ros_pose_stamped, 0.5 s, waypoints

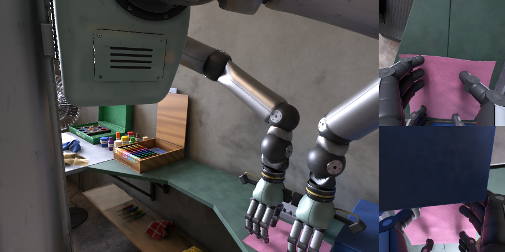R 465 -164 22, -2 0 -100, -96 -29 2, 57, tips 0 -38 145, 23 37 147, 0 37 147, -23 37 146. L 430 -52 22, -3 -1 -100, 96 27 -3, 57, tips 0 38 145, 23 -37 147, 0 -37 147, -23 -37 147. Base. Camera -29 -483 454, 43 87 -24, 90 -44 2
right_pose: {position: {x: 0.4646, y: -0.1637, z: 0.0224}, orientation: {x: 0.802, y: -0.597, z: -0.007, w: 0.007}}
right_gripper: {position: 0.0573}
right_thumb: {thumb_x: 0.0000, thumb_y: -0.0383, thumb_z: 0.1451}
right_index: {index_x: 0.0230, index_y: 0.0367, index_z: 0.1467}
right_middle: {middle_x: 0.0000, middle_y: 0.0367, middle_z: 0.1465}
right_ring: {ring_x: -0.0230, ring_y: 0.0369, ring_z: 0.1465}
left_pose: {position: {x: 0.4297, y: -0.0515, z: 0.0224}, orientation: {x: -0.603, y: -0.798, z: 0.010, w: 0.009}}
left_gripper: {position: 0.0574}
left_thumb: {thumb_x: 0.0000, thumb_y: 0.0384, thumb_z: 0.1451}
left_index: {index_x: 0.0230, index_y: -0.0367, index_z: 0.1468}
left_middle: {middle_x: 0.0000, middle_y: -0.0367, middle_z: 0.1466}
left_ring: {ring_x: -0.0230, ring_y: -0.0369, ring_z: 0.1466}
base: {forward: 0.0000, left: 0.0000, turn_left: 0.000}

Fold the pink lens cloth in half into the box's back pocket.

right_pose: {position: {x: 0.4643, y: -0.1638, z: 0.0199}, orientation: {x: 0.802, y: -0.597, z: -0.007, w: 0.007}}
right_gripper: {position: 0.0580}
right_index: {index_x: 0.0230, index_y: 0.0375, index_z: 0.1467}
right_middle: {middle_x: 0.0000, middle_y: 0.0375, middle_z: 0.1465}
right_ring: {ring_x: -0.0230, ring_y: 0.0372, ring_z: 0.1465}
left_pose: {position: {x: 0.4299, y: -0.0516, z: 0.0197}, orientation: {x: -0.603, y: -0.798, z: 0.010, w: 0.009}}
left_gripper: {position: 0.0583}
left_thumb: {thumb_x: 0.0000, thumb_y: 0.0390, thumb_z: 0.1451}
left_index: {index_x: 0.0230, index_y: -0.0371, index_z: 0.1468}
left_middle: {middle_x: 0.0000, middle_y: -0.0371, middle_z: 0.1466}
left_ring: {ring_x: -0.0230, ring_y: -0.0373, ring_z: 0.1467}
